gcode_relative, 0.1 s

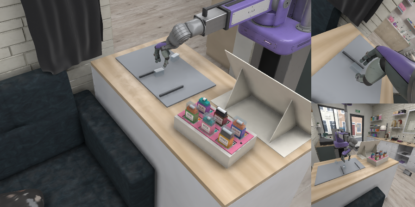R 658 -104 987, 0 1 -100, 3 -100 -1, 36, tips 15 22 122, 24 73 123, 7 73 123, -8 31 78, -18 32 70. Base. Camera 1454 959 1869, -44 -61 -65, -82 58 1

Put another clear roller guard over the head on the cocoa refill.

G91 G1 X-0.8 Y-4.5 Z-9.1 A0.2 B0.3 C-1.2 S36.7
